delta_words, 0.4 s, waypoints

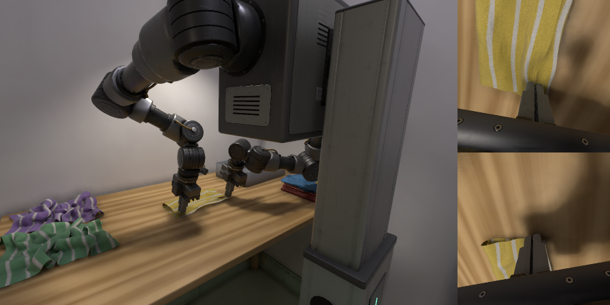R 5 367 894, -20 96 21, 64 29 -71, 1. L -160 367 746, -20 96 22, 64 30 -71, 2. Base. Camera 391, 0 21 98, 100 -2 0

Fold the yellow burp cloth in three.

R left 4 up 1 tipnear 5 tipright 5 open 30 L left 1 up 1 away 3 tipnear 5 tipright 5 open 29 B500500500
